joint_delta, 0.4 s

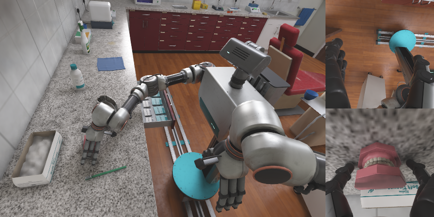R joints 82 -5 -79 59 56 -84 -29, 764 50 257, 41 1 -91, -3 100 0, 100, tips 0 -60 145, 23 102 129, 0 58 147, -23 102 129. L joints 13 127 10 110 -48 98 -68, 333 399 529, 0 0 -100, 0 -100 0, 126, tips 0 76 145, 23 -74 147, 0 -74 147, -23 -74 147. Torso joints 618. Base. Camera 568 558 979, -21 -70 -69, -97 20 10

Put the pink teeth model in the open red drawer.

R500498499496501500497473t500513500i500500500m500484500r500500500 L498500500499500500499500 B500500500
